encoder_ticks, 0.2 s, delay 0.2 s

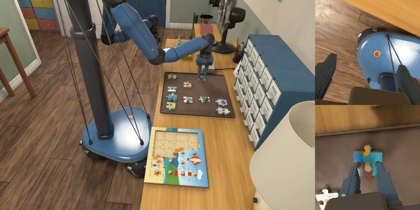R joints -17 24 79 0 -103 -65, 559 -72 45, 0 0 -100, 99 -14 0, 28. L joints 10 -21 132 0 -111 -10, 290 250 53, 0 0 -100, 0 -100 0, 94. Torso joints 625. Base. Camera 131 -1174 750, 10 76 -64, 99 -13 0
1859,2324,2944,2050,876,1304,28,2157,1805,3552,2050,788,1940,94,625,0,0,2048

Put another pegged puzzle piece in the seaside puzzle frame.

1860,2323,2934,2051,888,1303,28,2157,1805,3552,2050,788,1940,94,625,0,0,2048
